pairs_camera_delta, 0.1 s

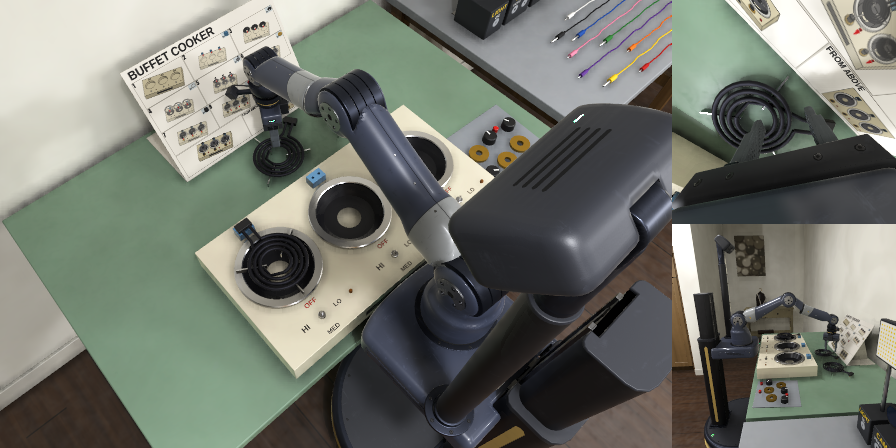R -161 -236 1365, 1 50 86, -21 -84 49, 59. Base. Camera 1118, 0 -50 -87

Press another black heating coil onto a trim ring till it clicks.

position x=-1 y=+7 z=+9 rotation rx=+0.0 ry=-0.1 rz=+0.7 | base forward=+0 left=+0 turn_left=+0.0
